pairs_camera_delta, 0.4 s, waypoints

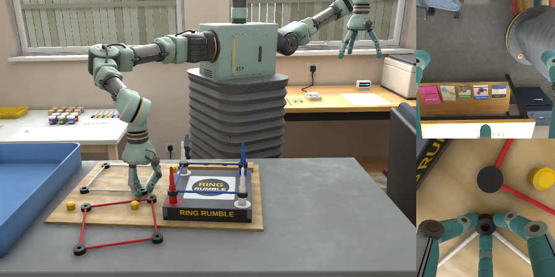R -191 146 1084, 2 94 34, -99 7 -14, 22, tips 0 -20 147, 17 10 148, -16 9 147. L 580 -332 1461, 2 94 34, -88 17 -43, 142, tips 0 82 147, 71 -41 147, -71 -41 147. Base. Camera 528, -2 -94 -34

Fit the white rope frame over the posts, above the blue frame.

R: position x=+0 y=-10 z=-3 rotation rx=+0.2 ry=+0.0 rz=-0.1 grip=-17 thumb thumb_x=+0 thumb_y=+16 thumb_z=-8 index index_x=-20 index_y=-12 index_z=-12 middle middle_x=+20 middle_y=-12 middle_z=-12 | L: position x=+0 y=+0 z=+0 rotation rx=+0.1 ry=+0.0 rz=+0.1 | base forward=+0 left=+0 turn_left=+0.0
